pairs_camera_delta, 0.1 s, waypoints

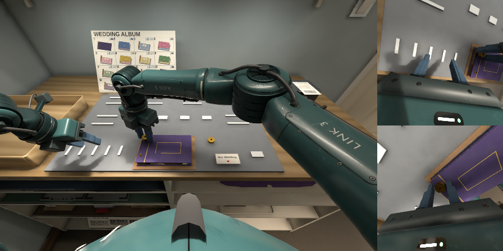R -152 39 514, 0 73 69, 88 33 -34, 30. L -310 52 454, 18 35 92, 98 -14 -14, 50. Base. Head 0 44. Camera 432, 0 -72 -69

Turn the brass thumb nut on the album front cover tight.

R: position x=+0 y=+1 z=+1 rotation rx=+0.4 ry=-39.2 rz=-37.2 | L: position x=+0 y=+0 z=+0 rotation rx=+0.4 ry=-0.4 rz=+0.0 | base forward=+0 left=+0 turn_left=+0.0 | head pan=-0.2 tilt=+0.0
